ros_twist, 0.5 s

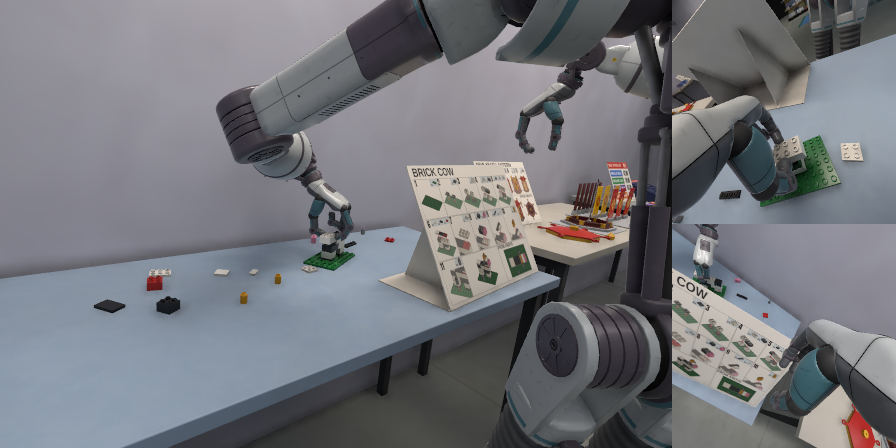R 594 -178 381, -17 -13 -98, 78 59 -22, 45, tips 21 26 153, 30 90 155, 5 91 154. L 583 393 69, -4 -3 -100, 34 94 -4, 14, tips 25 -34 133, 26 -80 136, 9 -56 79. Base. Camera -554 477 394, 97 -8 -24, -6 -99 9

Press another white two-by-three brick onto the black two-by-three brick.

right_twist: {linear: {x: 0.000, y: 0.000, z: 0.000}, angular: {x: 0.00, y: 0.00, z: 0.00}}
right_gripper: {position: 0.045}
right_thumb: {thumb_x: 0.000, thumb_y: 0.000, thumb_z: 0.000}
right_index: {index_x: 0.000, index_y: 0.000, index_z: 0.000}
right_middle: {middle_x: 0.000, middle_y: 0.000, middle_z: 0.000}
left_twist: {linear: {x: 0.006, y: -0.001, z: -0.021}, angular: {x: 0.00, y: 0.00, z: -0.02}}
left_gripper: {position: 0.000}
left_thumb: {thumb_x: 0.000, thumb_y: 0.000, thumb_z: 0.000}
left_index: {index_x: 0.000, index_y: 0.000, index_z: 0.000}
left_middle: {middle_x: 0.000, middle_y: 0.000, middle_z: 0.000}
cmd_vel: {linear: {x: 0.000, y: 0.000}, angular: {z: 0.000}}
